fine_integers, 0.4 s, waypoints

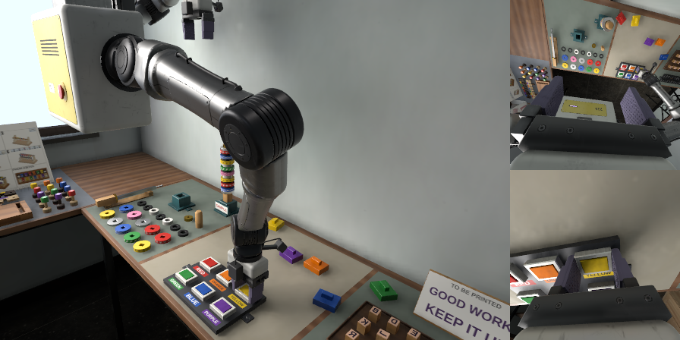R 147 -460 28, 0 0 -100, 0 -100 0, 50. L 340 -1 637, 0 0 -100, 0 -100 0, 94. Base. Camera -303 -949 583, 65 68 -34, 73 -69 2
14714,-45975,2768,31414,-64,49,5016,34008,-57,63706,31405,1,-5,9400,0,0,0

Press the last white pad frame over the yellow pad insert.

14678,-46035,2710,31401,-10,35,6116,34008,16,63811,31410,-3,1,9400,8,0,1
